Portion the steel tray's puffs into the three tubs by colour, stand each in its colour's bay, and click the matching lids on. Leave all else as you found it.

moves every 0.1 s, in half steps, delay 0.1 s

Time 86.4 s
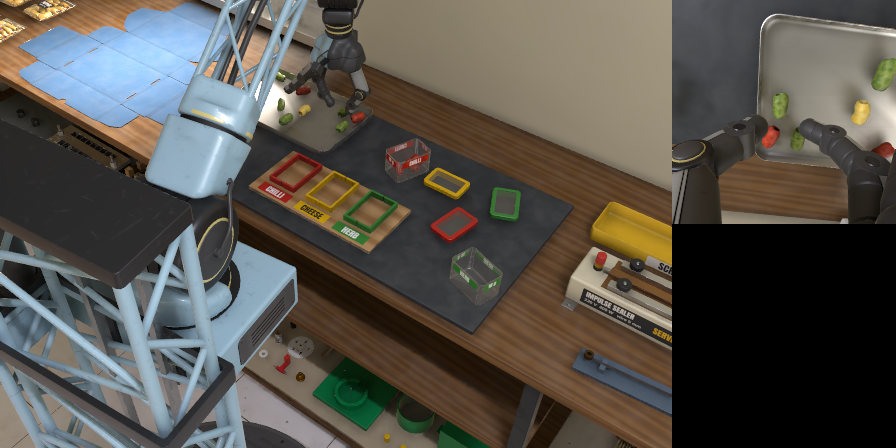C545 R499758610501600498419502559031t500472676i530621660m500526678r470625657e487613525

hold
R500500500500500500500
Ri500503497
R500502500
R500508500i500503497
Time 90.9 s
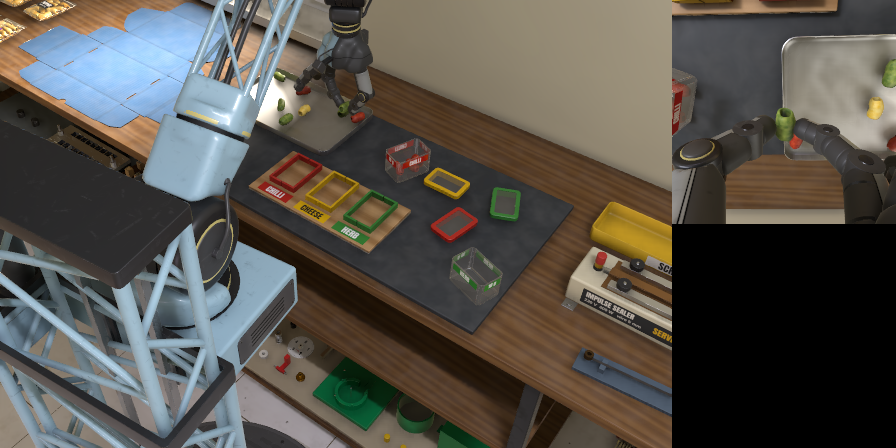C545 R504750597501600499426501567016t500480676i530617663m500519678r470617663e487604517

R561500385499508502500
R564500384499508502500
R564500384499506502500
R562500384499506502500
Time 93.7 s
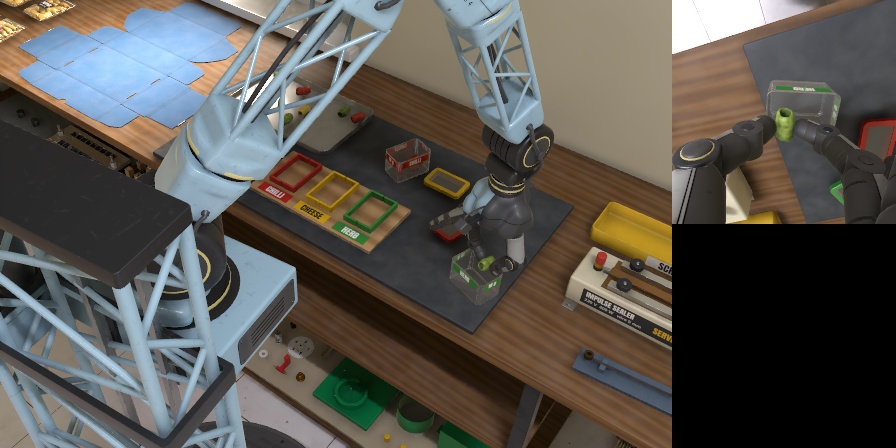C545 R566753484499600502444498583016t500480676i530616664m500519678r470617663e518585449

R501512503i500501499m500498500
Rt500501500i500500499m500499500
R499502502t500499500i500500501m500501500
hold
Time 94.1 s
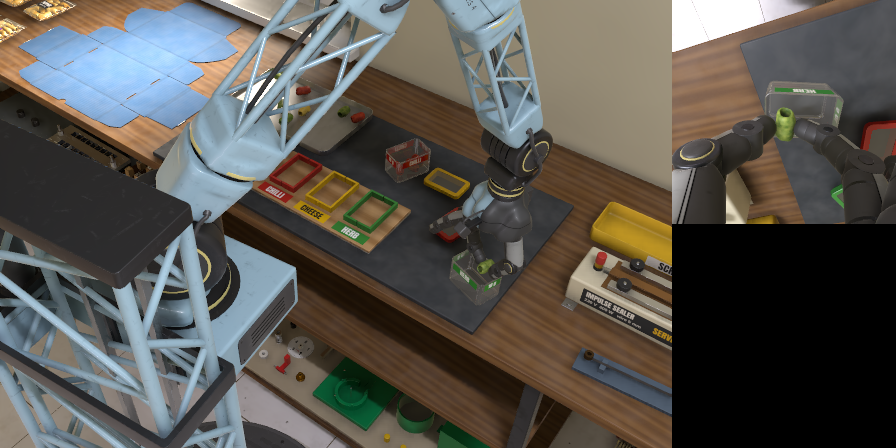C545 R566755485499600502444498583016t500480676i530616664m500520678r470617663e519586450

Rt500498500m500501500
Rm500501500
Rt500496500m500503500
Rt500495500i500504497m500504500r500504497
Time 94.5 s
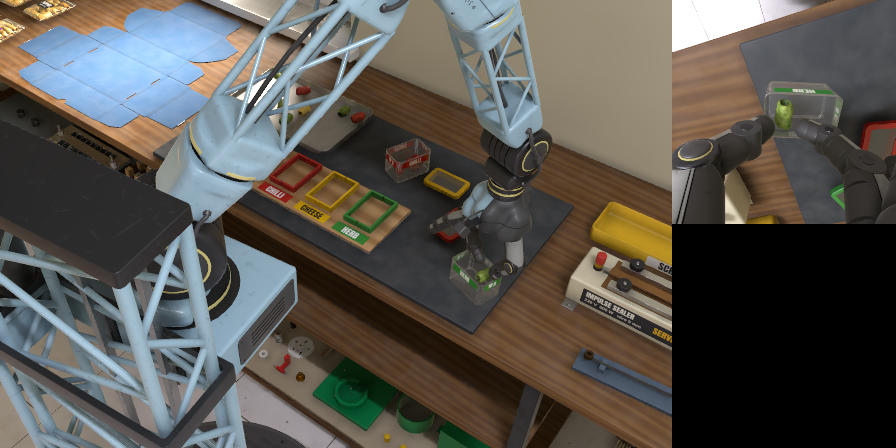C545 R566755485499600502444498583019t500478676i530616664m500521678r470617663e519586450

Ri500506495m500503500r500506496
Ri500507494r500506495
R499496502i500505495r500504497
R493484510t500497500i500504497m500503500r500502498
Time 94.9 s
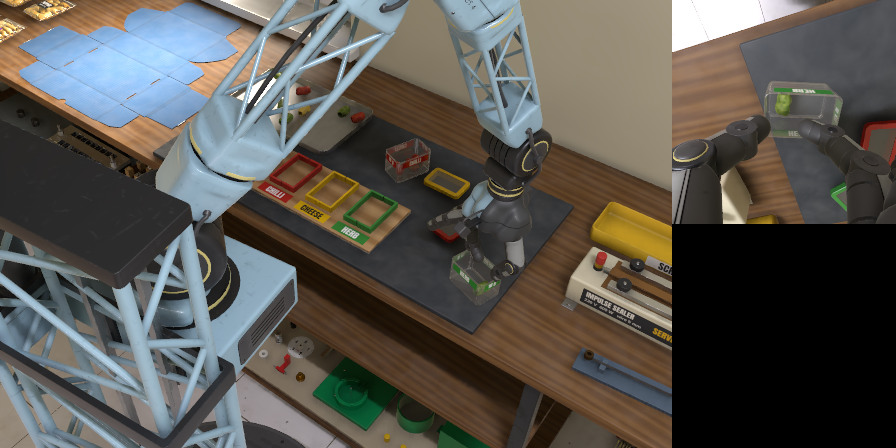C545 R566755485499600502444498583027t500474676i530622659m500524678r470622659e519586450

R484472521
R468472544500498500500
R452480565500496500500r500501499
R439490585498496499500
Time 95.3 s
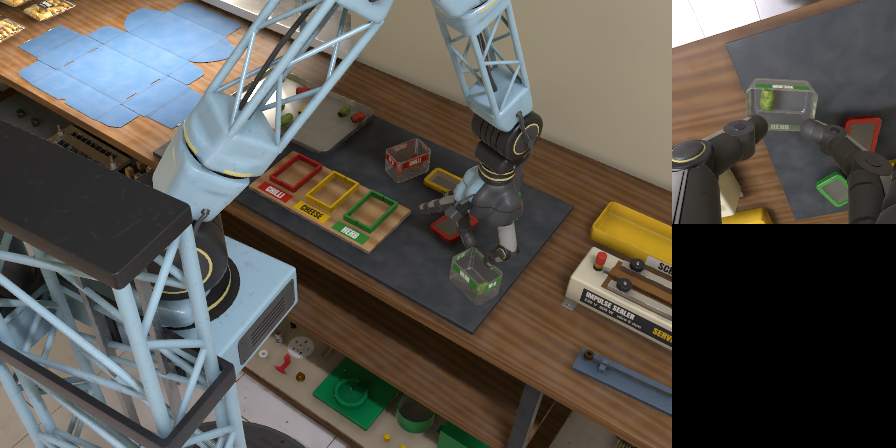C545 R561750491499600502444498583032t500472676i530625657m500527678r470624657e515583451

R428496597498496499500
R424498605499494502500e464496572
R424498605499494502500e465498570
R424500605500494500500
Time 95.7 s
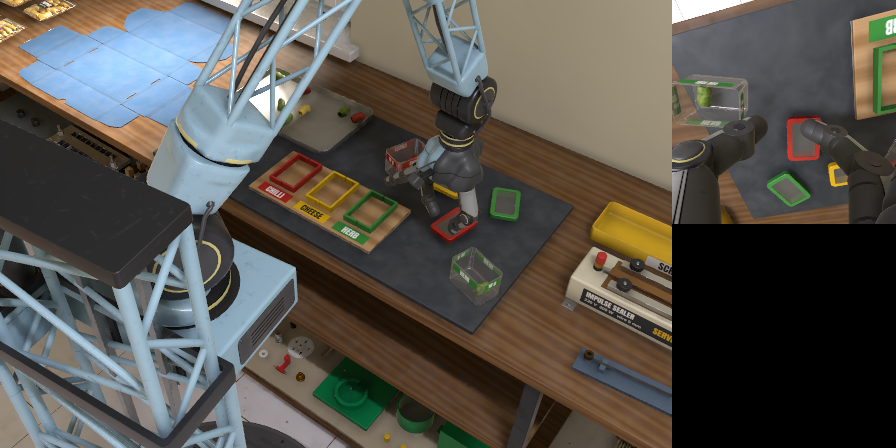C545 R546749511499600501441498581032t500471676i530625657m500527678r470624657e507582464

R423502602500494500500
R423500602500494500500
R424500605500494500500
R424500605500492500500
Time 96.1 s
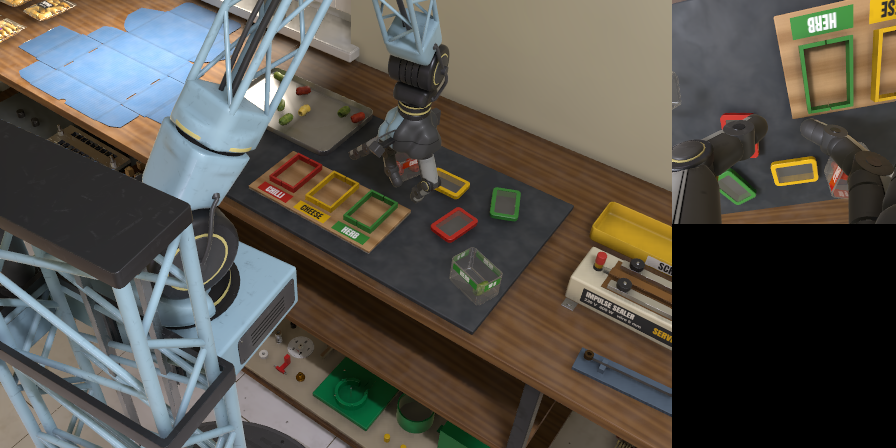C545 R529749533499600500438499578032t500471676i530625657m500527678r470624657e500582478

R424500605500492500500
R424498605501492498500
R422500604501494498500
R422502604500494500500
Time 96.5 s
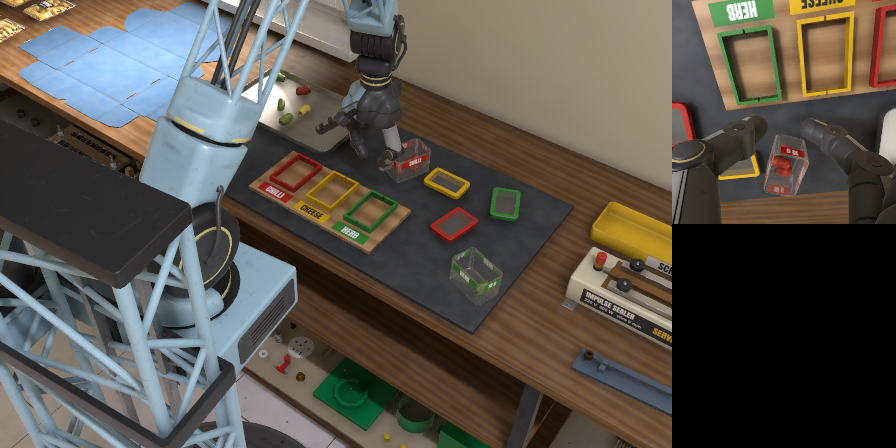C545 R513749555500600500433500575033t500471676i530625657m500527678r470624657e492585491

R425500603500494500500
R425500603500492500500
R422500604500492500500
R424500605500492500500
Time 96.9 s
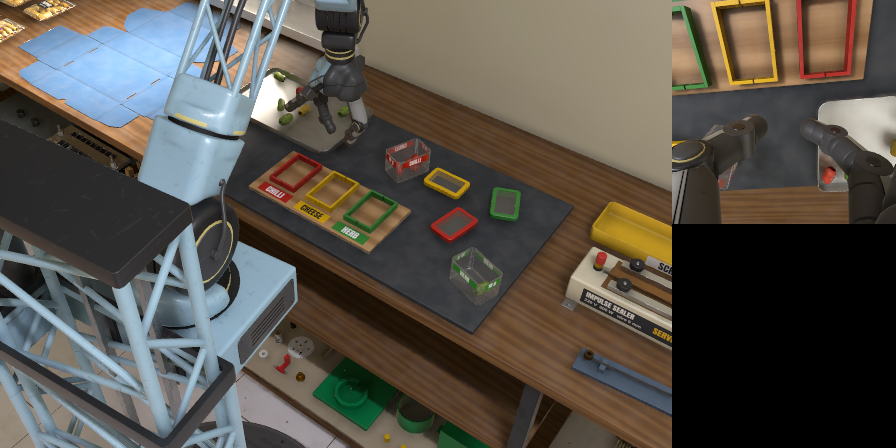C545 R497749576500600499430501571033t500471676i530625657m500527678r470624657e484590504

R424500605501494498500
R423500602501494498500
R423502602500494500500
R430508597502494501500
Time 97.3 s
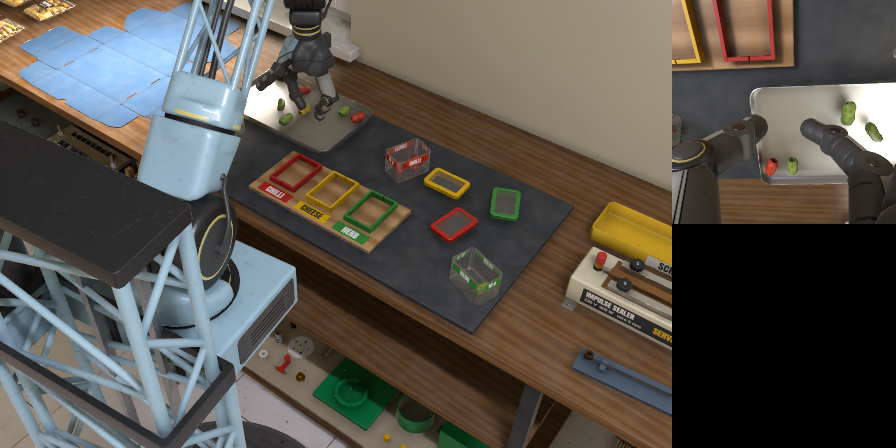C545 R481749598501600498427502568033t500471676i530625657m500527678r470624657e476598516

R438518587503494499500
R452532565
R468544542500496500500
R487542520
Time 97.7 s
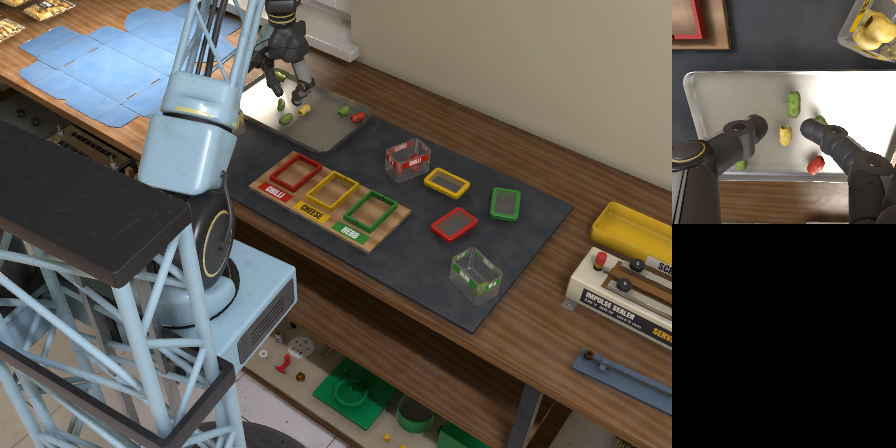C545 R468754614502600498424503566033t500471676i530625657m500527678r470624657e470608527

R495530509502498501500
R499514502
R501506498
hold
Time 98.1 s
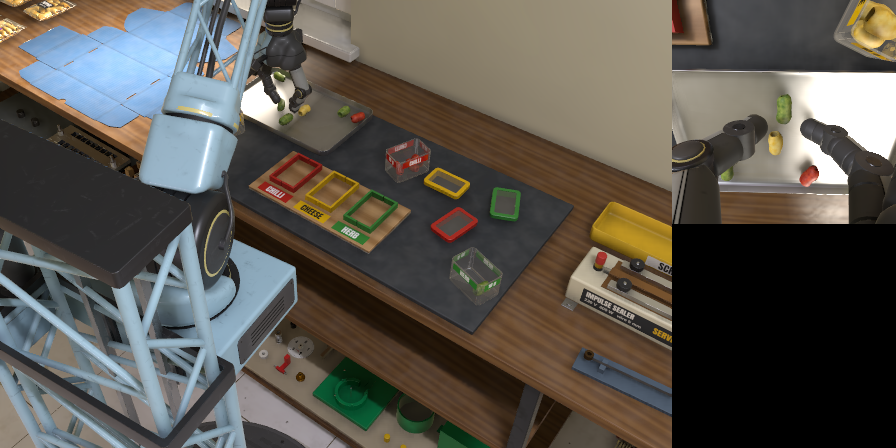C545 R467760616501600498424502564033t500471676i530625657m500527678r470624657e469614532

hold
R500516500501504498500
R500532500501508498500
R498546499500508500500
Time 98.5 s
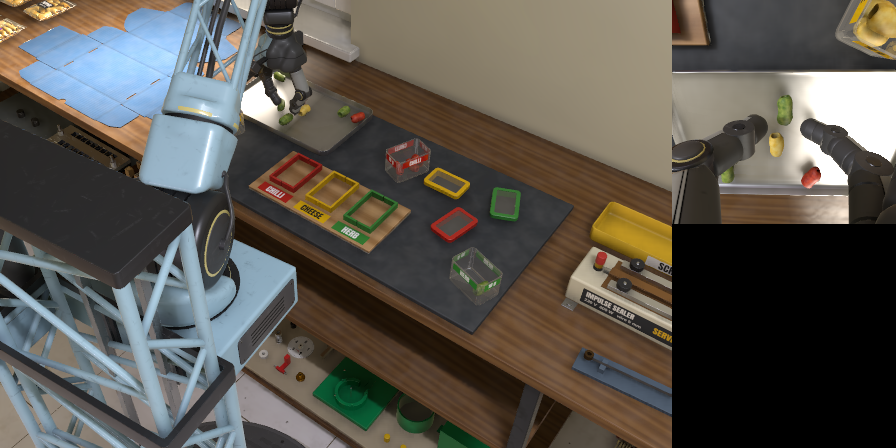C545 R467761616502600499424502565033t500471676i530625657m500527678r470624657e469614532

R501546498
R501536498500502500500
R500522500
hold
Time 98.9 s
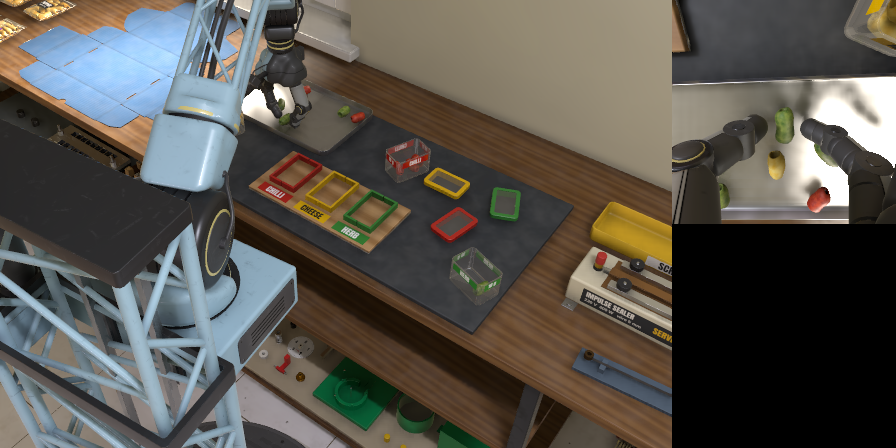C545 R467770616501600498427502568033t500471676i530625657m500527678r470624657e469619536

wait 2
Rt500503500m500500501
Rt500506500m500496501
hold
Rt500506500
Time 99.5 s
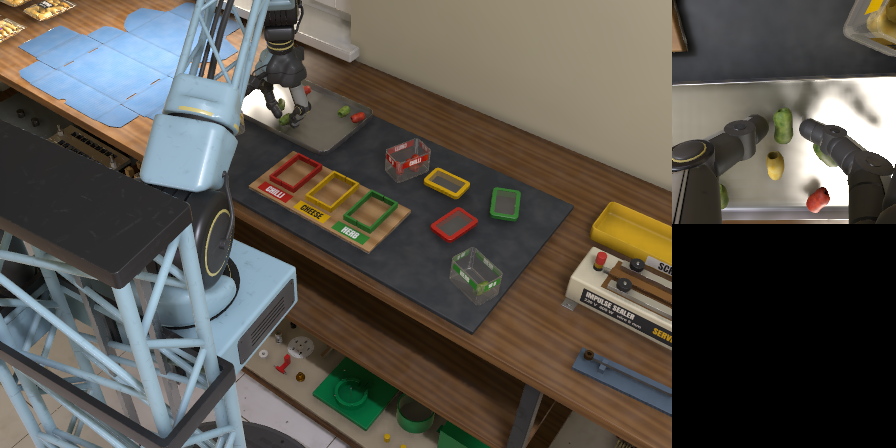C545 R467770616501600499427502568029t500473676i530625657m500526678r470624657e469620536

Rt500506500m500495500
Rt500506500m500495500
Rt500506500m500495500
Rt500506500m500495500
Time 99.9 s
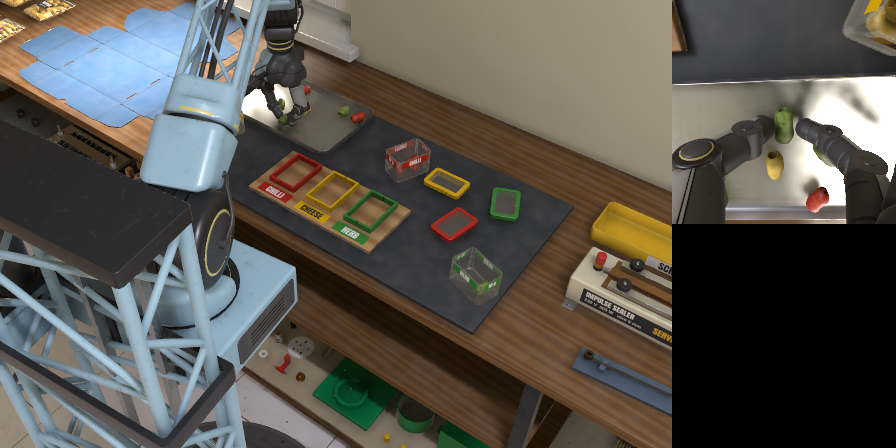C545 R467770616501600499427502568018t500480676i530625657m500521678r470624657e469620536

Rt500502499m500498499
Ri500498502r500497503
R501504498i500497503r500495505
R500498500i500496503r500494505
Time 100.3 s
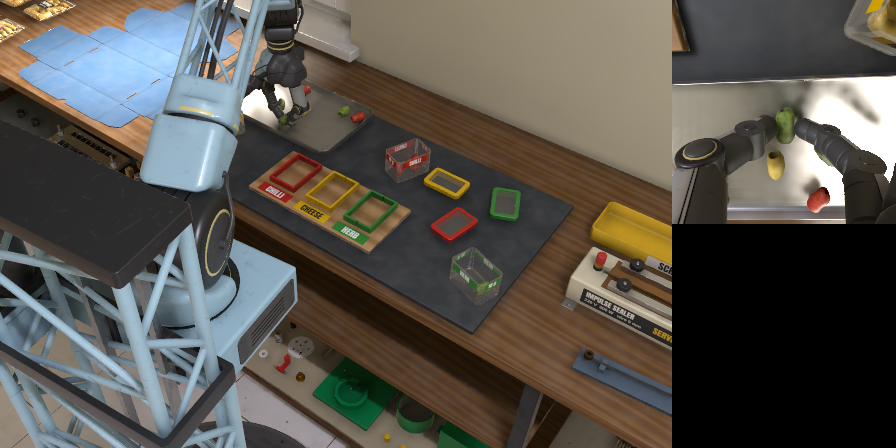C545 R467770616502600498427502568016t500482676i530624658m500520678r470624658e468620536

R500488500r500497502
R500470500
R502450496i500496503m500497500
R507428490500502500500
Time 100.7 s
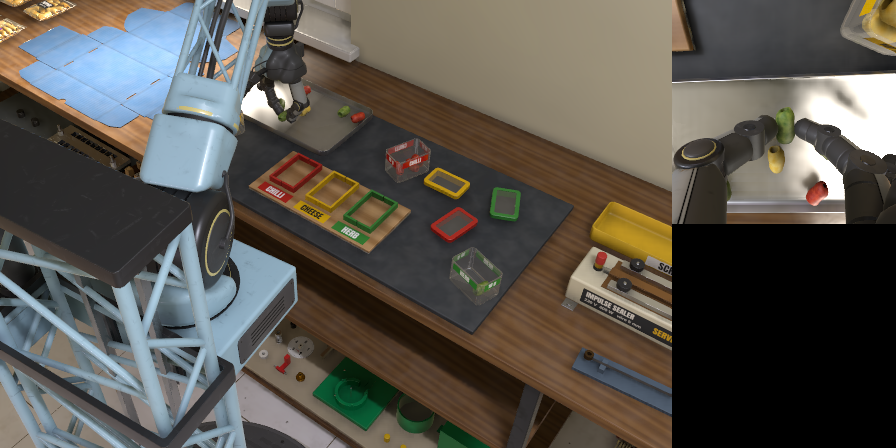C545 R467766616502600498427502568016t500482676i530620661m500521678r470615665e468618535

R517418477
R538428450500504500500m500497499
R559448423502504501500
R571472404501504503500
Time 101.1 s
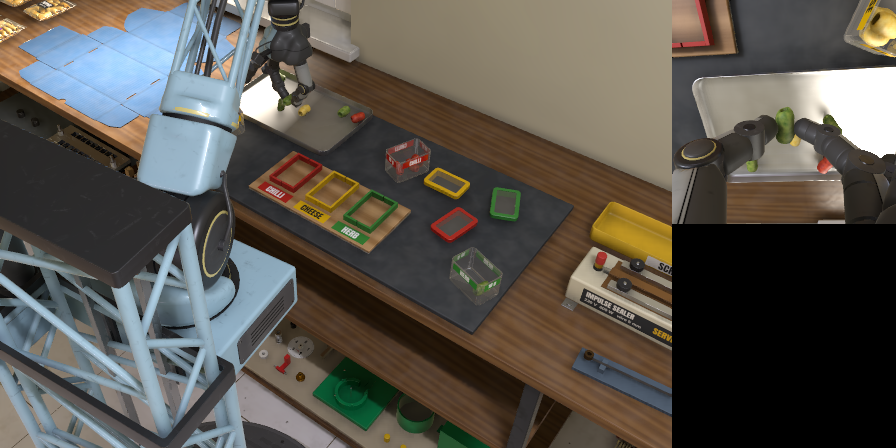C545 R473752609502600499428502570015t500482676i530617663m500520678r470614666e470606526

R575488397499504502500
R576500395497506501500
R575502397499506502500
R578500396499506502500
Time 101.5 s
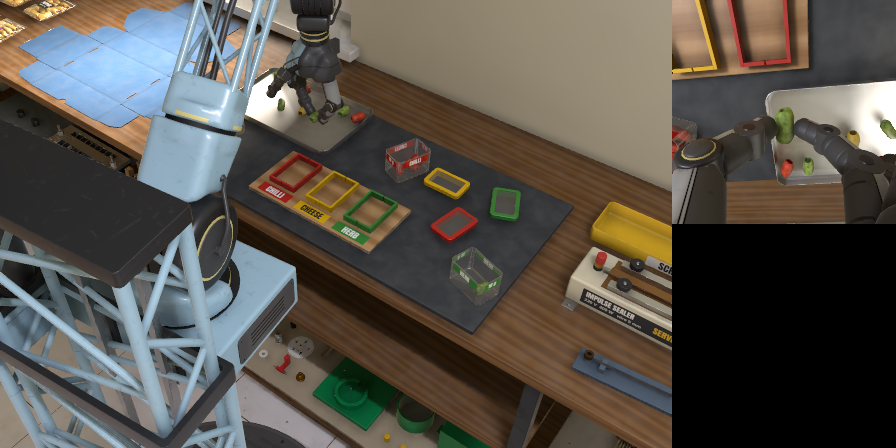C545 R489749587501600500431501572015t500481676i530617663m500520678r470614666e478595513

R578498396500506500500
R575500397
R575500397500504500500
R578500396499506502500
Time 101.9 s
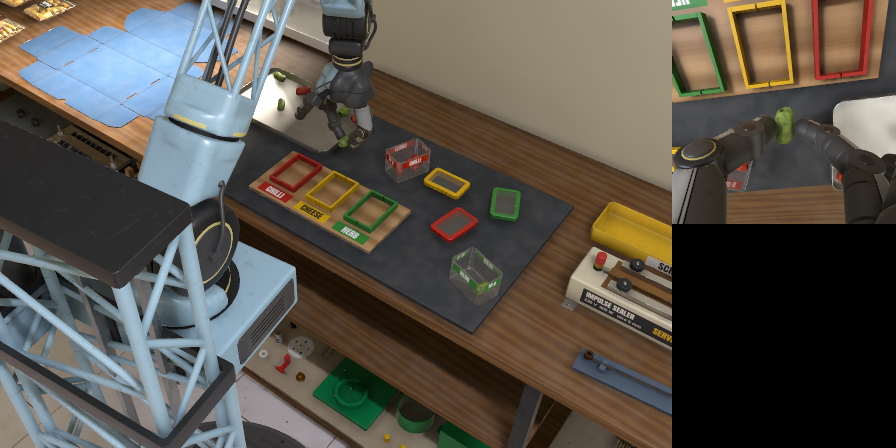C545 R505749566500600500433500574015t500481676i530617663m500520678r470614666e486589500

R578500396499508502500
R577498398500506500500
R577498398500506500500
R576500395500506500500
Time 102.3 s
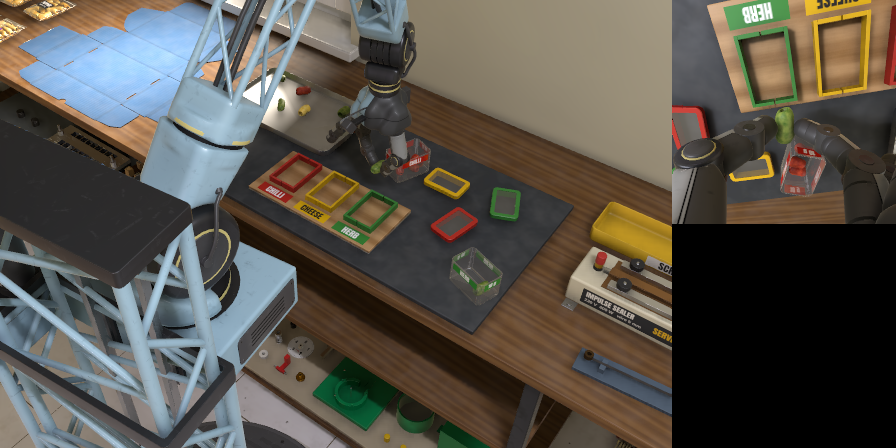C545 R519749547500600501436499577015t500481676i530617663m500520678r470614666e495584487

R576500395500506500500
R575500397500506500500e530492444
R575500397e530496444
R577500398499504502500e532498440
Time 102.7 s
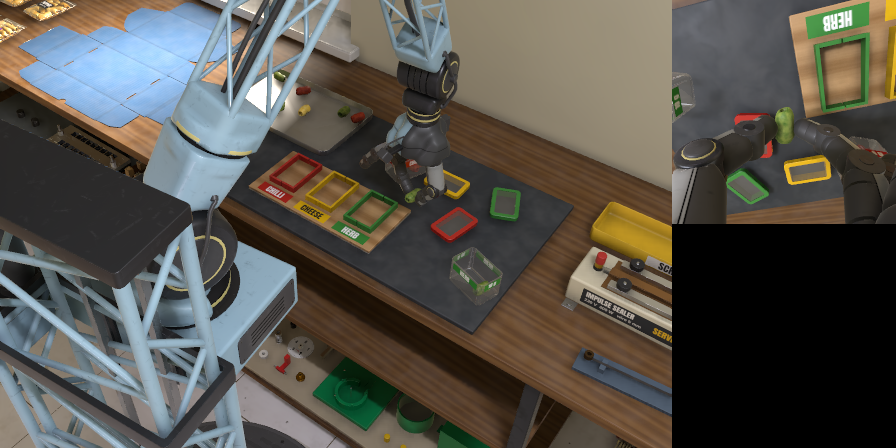C545 R537749523499600502440498580015t500481676i530617663m500520678r470614666e502582474

R575500397499506502500e533500438
R570502406500506500500
R563506416
R549516433500504500500
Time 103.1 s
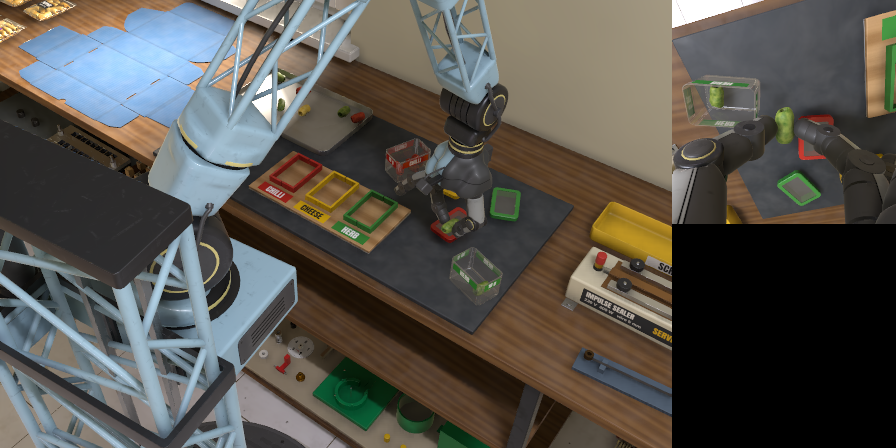C545 R553750503499600502443497582015t500481676i530617663m500520678r470614666e509582461

R535524451
R520526472
R508520489
hold
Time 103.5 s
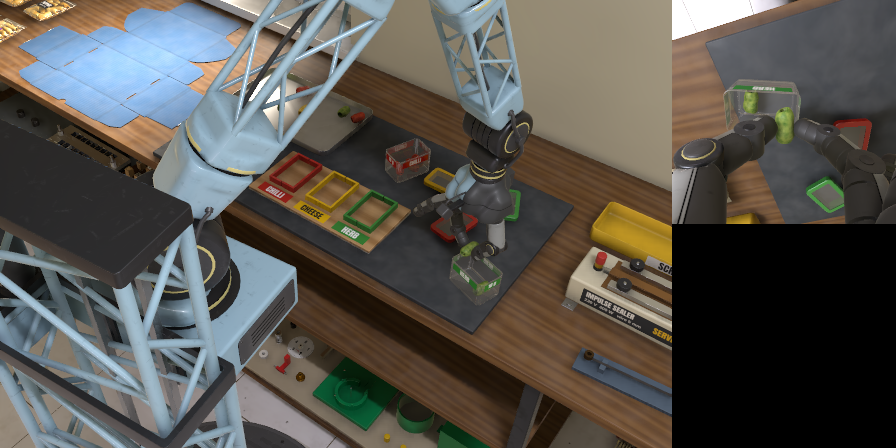C545 R559754494498600502444497583015t500481676i530617663m500520678r470614666e516585455

R500504500
hold
hold
Rt500501500m500498499r500505496
Rm500499500r500502499
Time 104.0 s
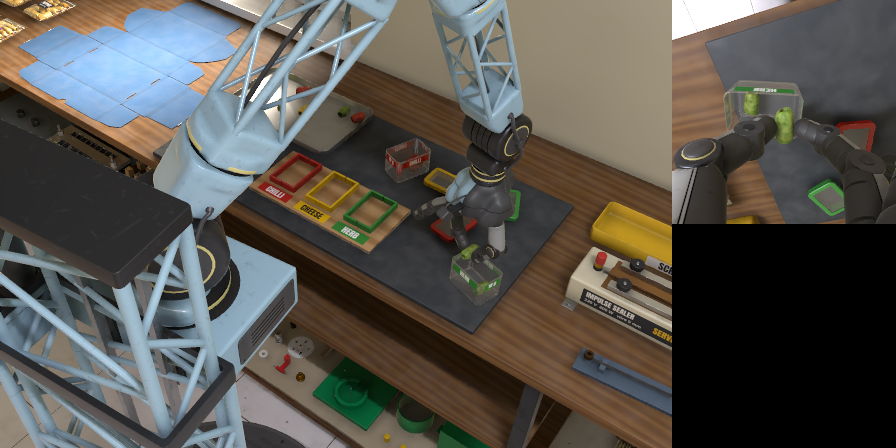C545 R559755493498600502444497583015t500481676i530617663m500520678r470614666e516586456

Rt500499500m500501500r500501500
hold
Rt500499500m500501500r500499501
Rt500498500m500501500
Rt500496500m500503500
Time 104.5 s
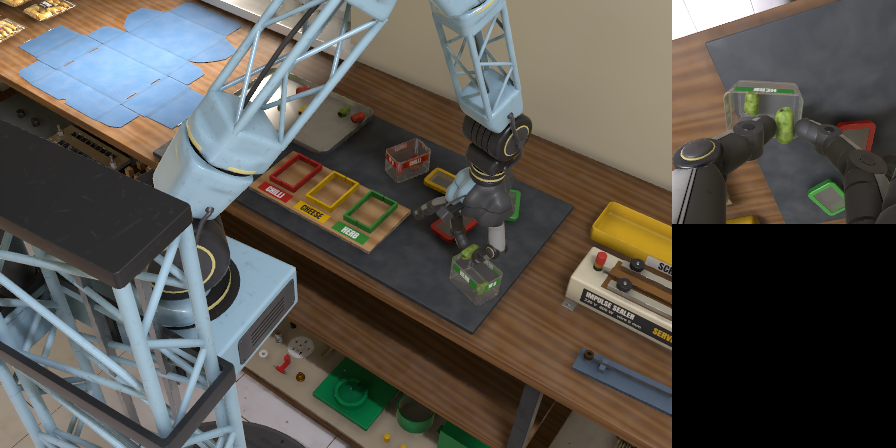C545 R559755493499600502444498583017t500480676i530617663m500521678r470615665e516586456

Rt500495500i500501499m500504500r500502498
Rt500495500i500505496m500502500r500506495
Ri500506495r500508493
R499496502i500506495r500508494
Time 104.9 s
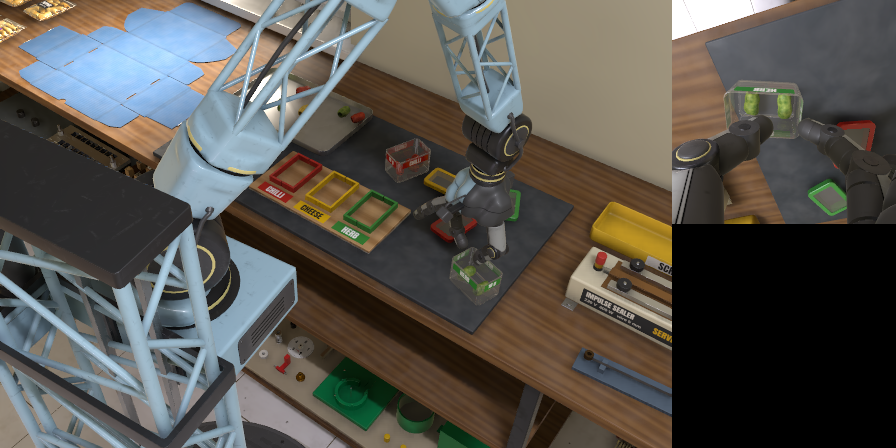C545 R559755493499600502444498583024t500477676i530617663m500524678r470615665e516586456

R494484511t500496500i500504497m500503500
R485472524i500503498r500503497
R469472545500496500500
R453478568500490500500r500502498
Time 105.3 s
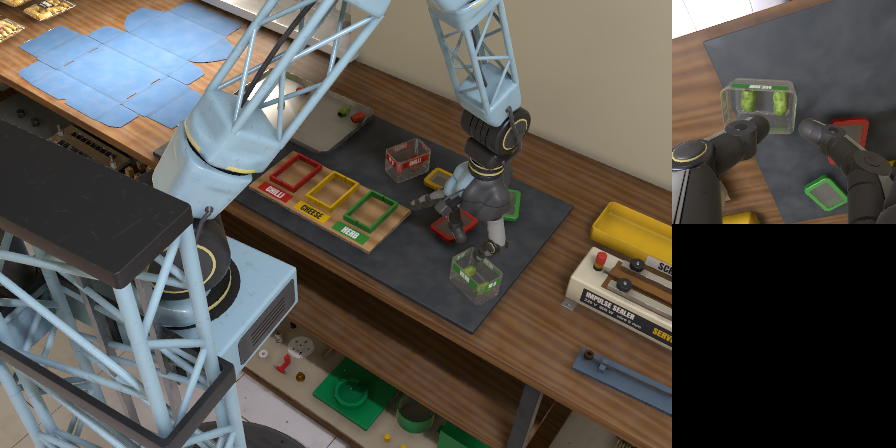C545 R558752496499600502444498583030t500473676i530625657m500526678r470623659e514584456

R439490590498484499500r500505496
R429496603498482499500
R427500608500482500500r500503497
R427500608500482500500
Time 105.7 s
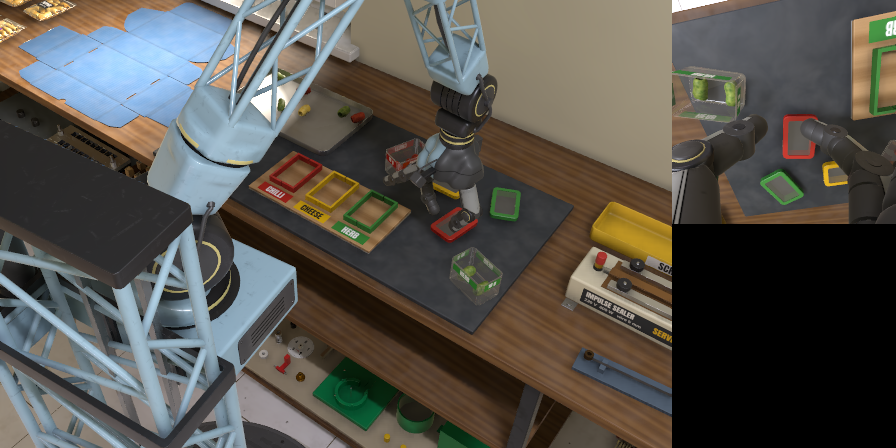C545 R546749513499600501436499577033t500471676i530625657m500527678r470624657e507582466

R427500608500480500500
R426500610500478500500
R427500608502476501500
R427500608502476501500
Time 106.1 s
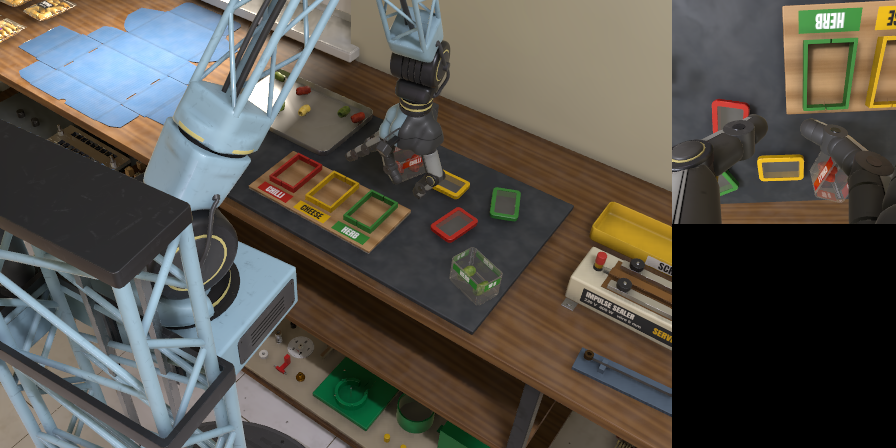C545 R530749535499600500426499567033t500471676i530625657m500527678r470625657e501584479

R427500606500476500500
R425500607500476500500
R427500608502476501500
R427500608502476501500
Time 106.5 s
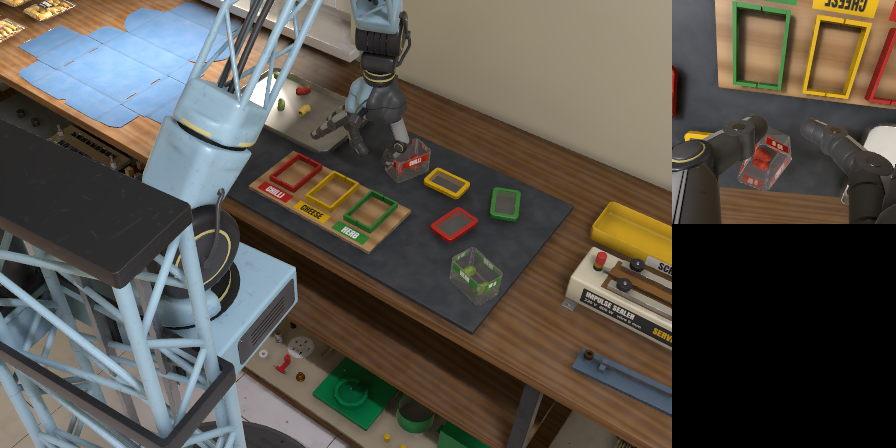C545 R515749558499600500415499553033t500471676i530625657m500527678r470625657e497588491

R427500608501476498500
R425500607501476498500
R427500608501476498500
R428500609502476501500
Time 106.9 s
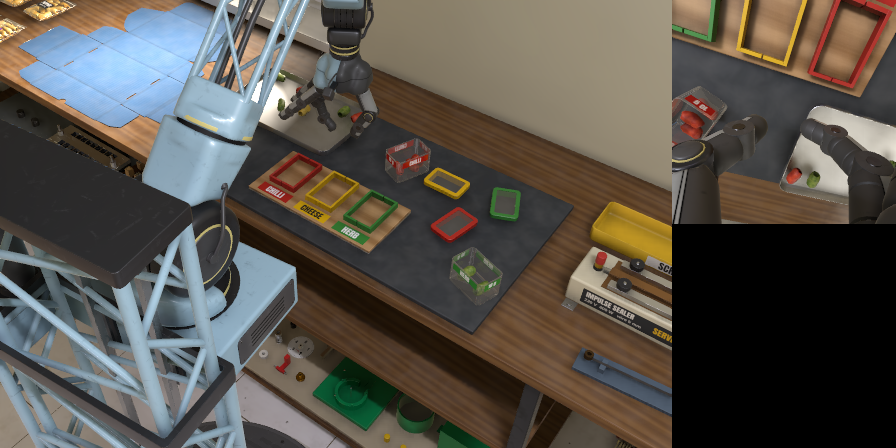C545 R499749581499600500407500537033t500471676i530625657m500527678r470625657e491594504

R427500608502478501500
R427500606503478499500
R425500607501478498500
R425502607500480500500
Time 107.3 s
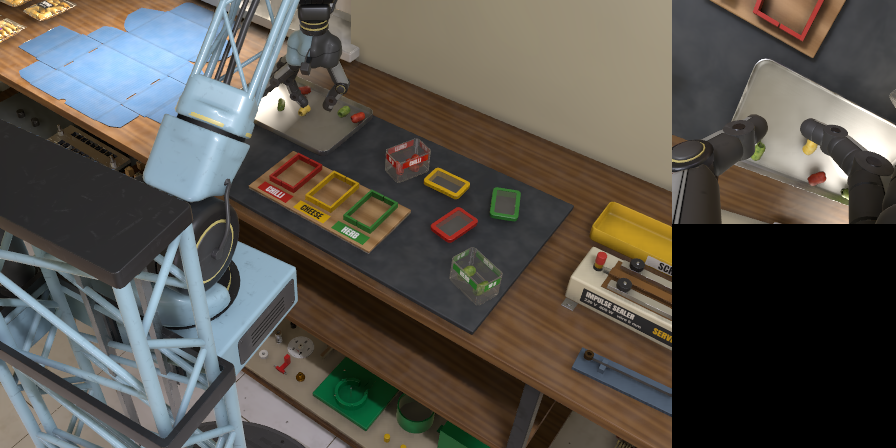C545 R483749603500600500402500521033t500471676i530625657m500527678r470625657e486604517

R430508601502482501500
R440518591503482499500
R455532567503482499500
R469544545503484499500
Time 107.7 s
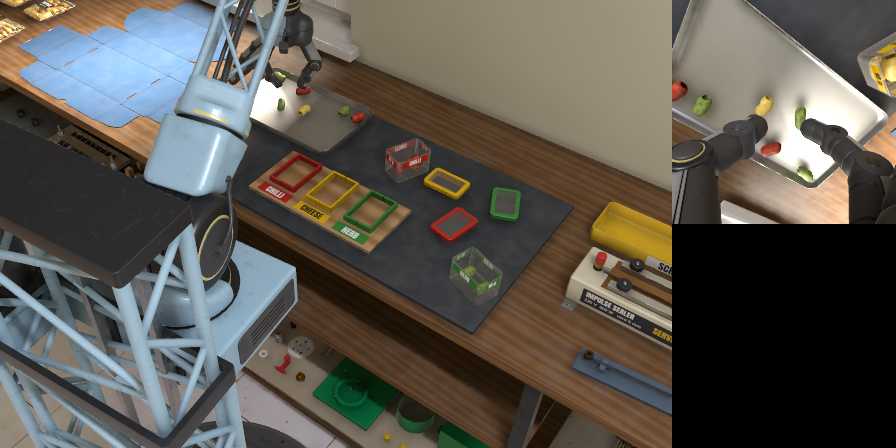C545 R469751624500600499400500507033t500471676i530625657m500527678r470625657e479616530

R486542522503490499500
R496530507
R498516499502498501500
hold
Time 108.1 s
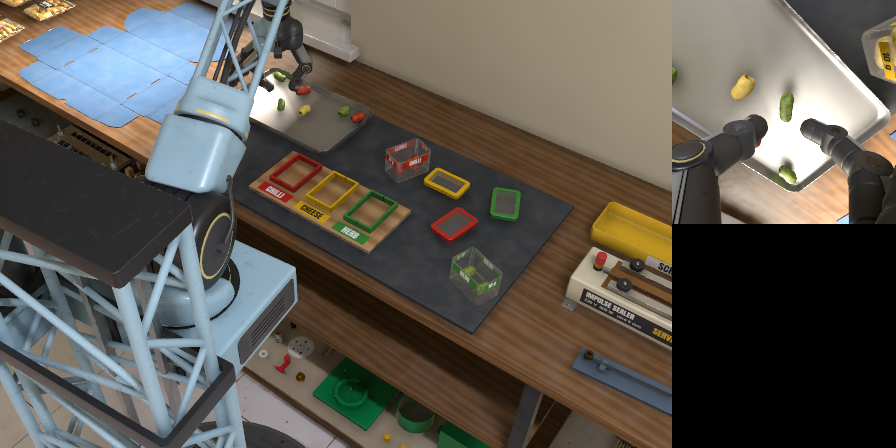C545 R464759630500600500400500499033t500471676i530625657m500527678r470625657e477625536

R500500500
hold
R500502500
R498516499500504500500
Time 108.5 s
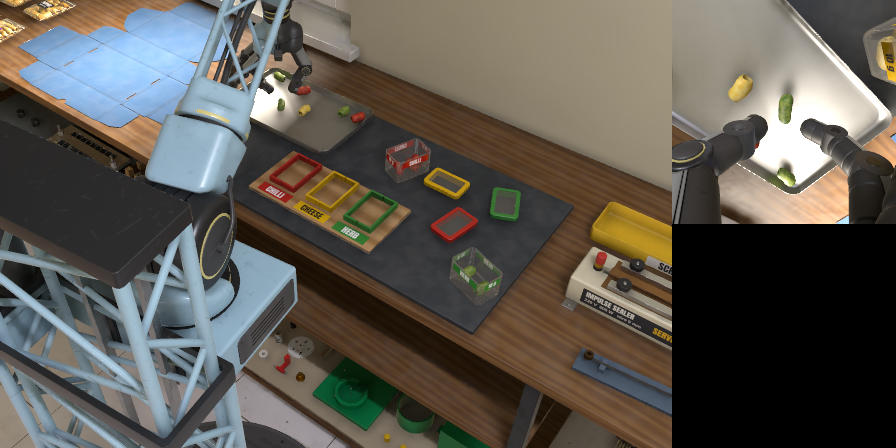C545 R464760630500600500400500499033t500471676i530625657m500527678r470625657e477625536

R496532498500508500500
R496544500500508500500
R498546499500506500500
R500536500
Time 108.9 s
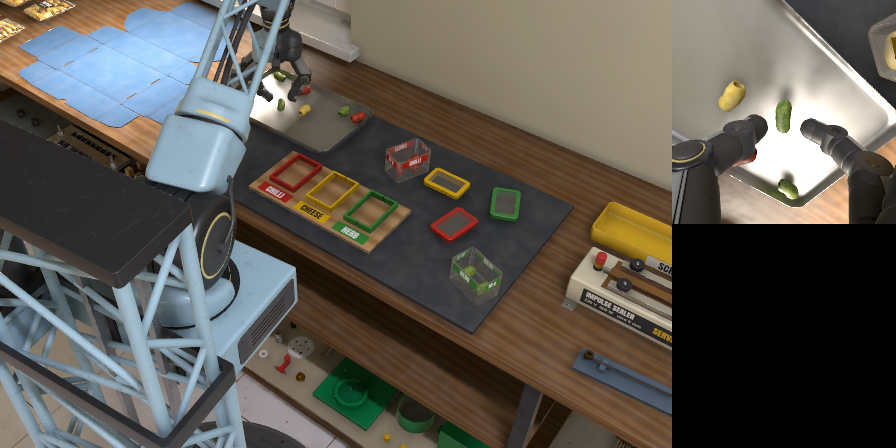C545 R463767630500600500400500503033t500471676i530625657m500527678r470625657e477628538

R501522498
hold
Rt500499500
R500504500
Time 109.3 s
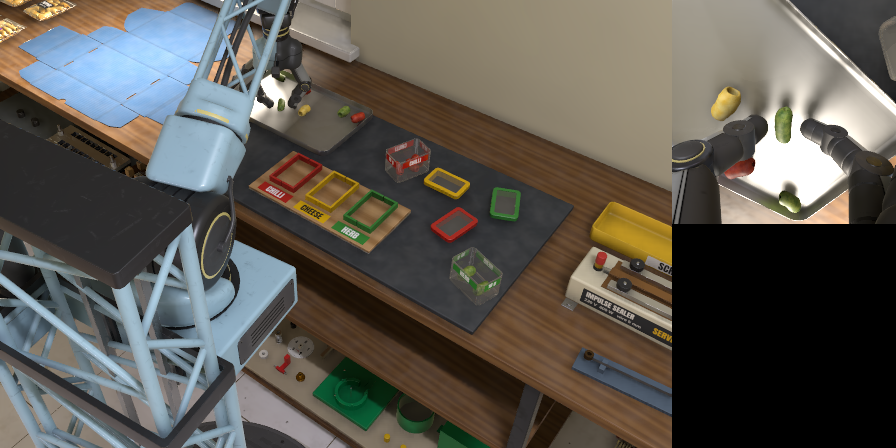C545 R464770630500600500400500504032t500472676i530625657m500527678r470625657e476631540

hold
Rt500502500m500498500
Rt500505500m500495500
hold
Rt500505500m500495500
Rt500505500m500495500
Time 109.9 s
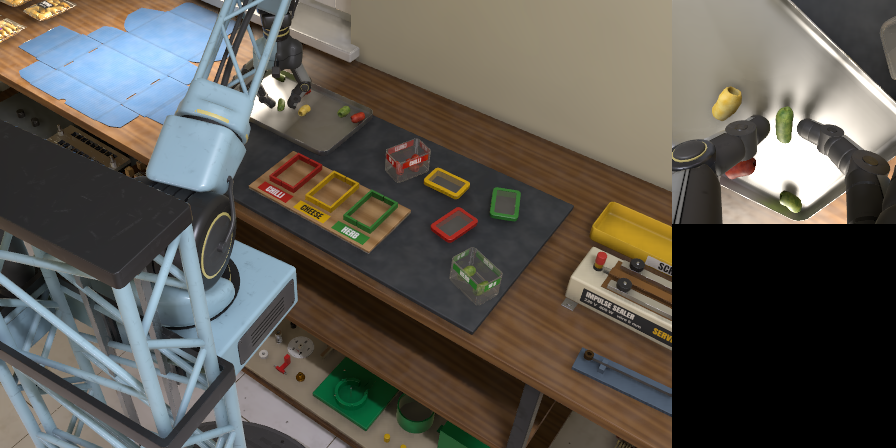C545 R464770630500600500400500504025t500474676i530625657m500523678r470625657e476631540

Rt500505500m500495500
Rt500505500m500495500
Rt500505500m500495500
Rt500505500m500495500
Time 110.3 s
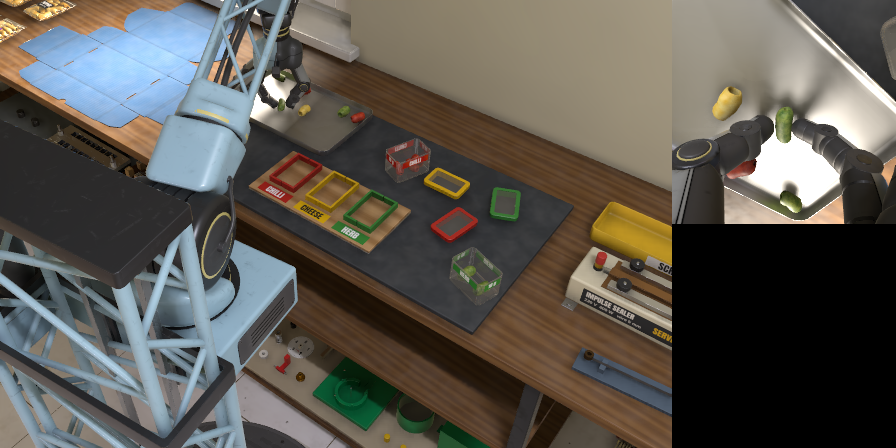C545 R464770630500600500400500504016t500478676i530625657m500517678r470625657e476631540

Rt500505500m500499500
Rt500502499i500499501m500497499r500498502
Rt500501499i500497502r500495504
Ri500497503r500494505
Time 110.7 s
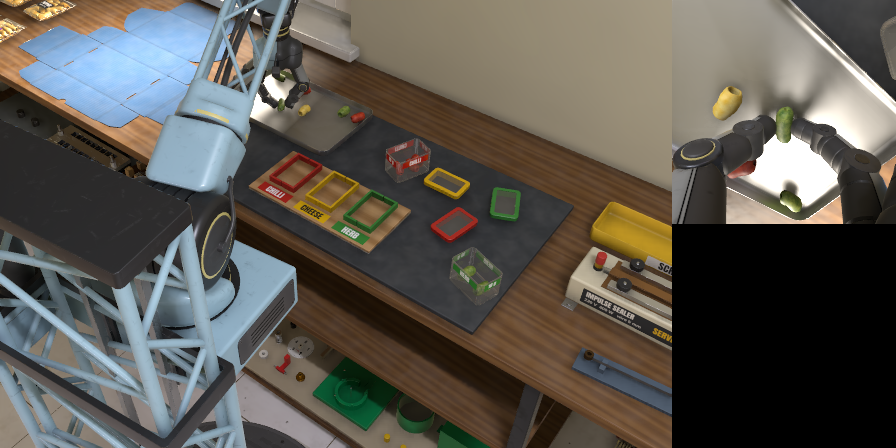C545 R464770630500600500400500504013t500480676i530624658m500517678r470624657e476631540

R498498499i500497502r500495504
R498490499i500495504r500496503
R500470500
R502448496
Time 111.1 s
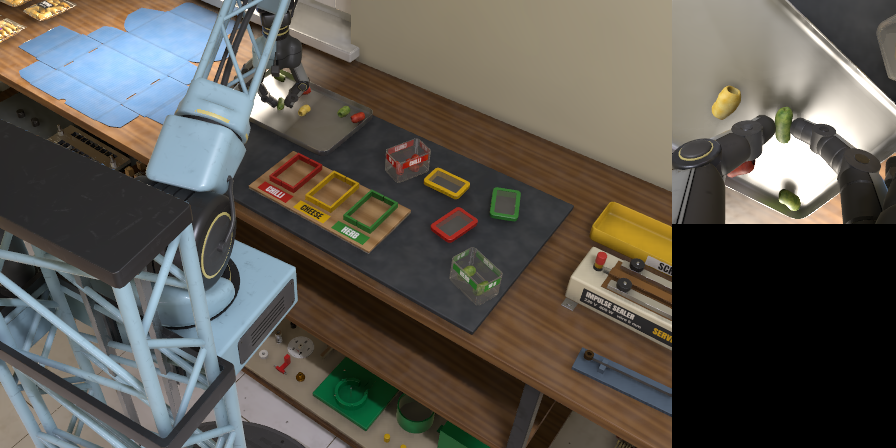C545 R463769630500600500400500504014t500479676i530619662m500516678r470618662e476630539

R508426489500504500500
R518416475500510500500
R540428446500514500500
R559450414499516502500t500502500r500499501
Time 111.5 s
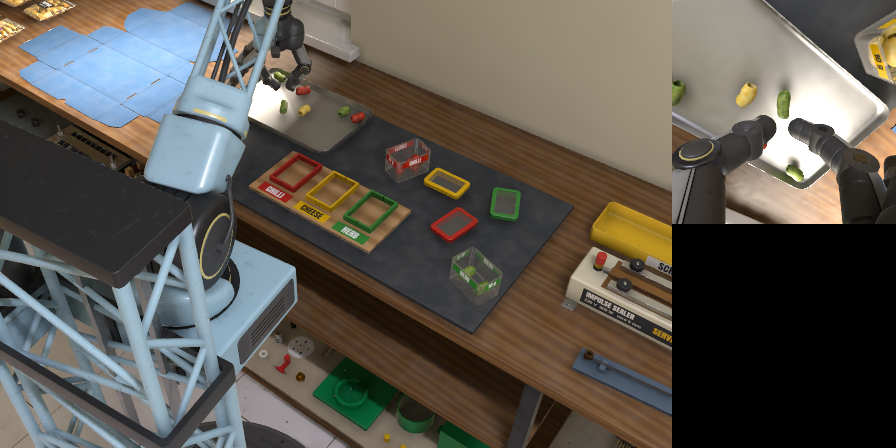C545 R466754627500600501400500509011t500480676i530617663m500514678r470617663e477621534

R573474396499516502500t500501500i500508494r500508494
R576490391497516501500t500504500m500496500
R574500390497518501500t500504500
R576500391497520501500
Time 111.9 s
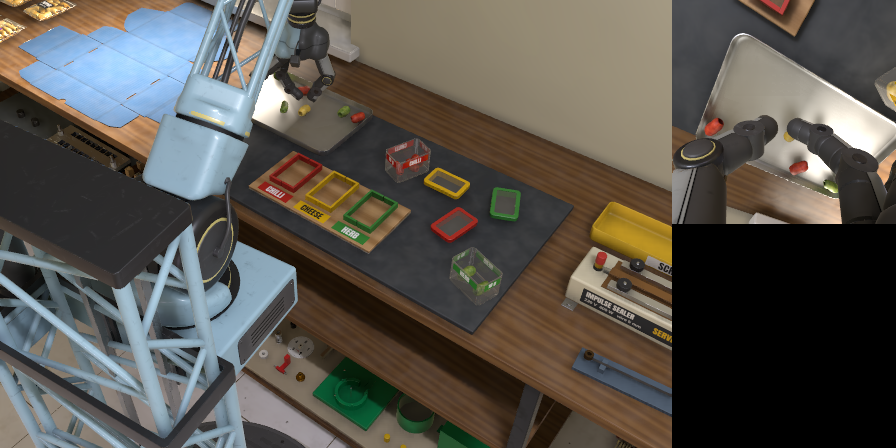C545 R481749605500600501402500520007t500482675i530623658m500512678r470624658e484606520

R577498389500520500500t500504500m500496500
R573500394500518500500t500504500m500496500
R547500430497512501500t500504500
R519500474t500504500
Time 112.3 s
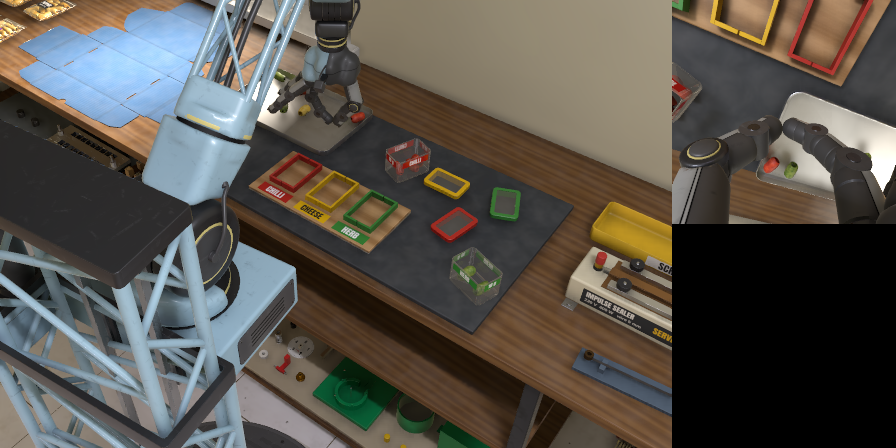C545 R495749586500600502405499532000t500486675i530624657m500509678r470625657e490596506

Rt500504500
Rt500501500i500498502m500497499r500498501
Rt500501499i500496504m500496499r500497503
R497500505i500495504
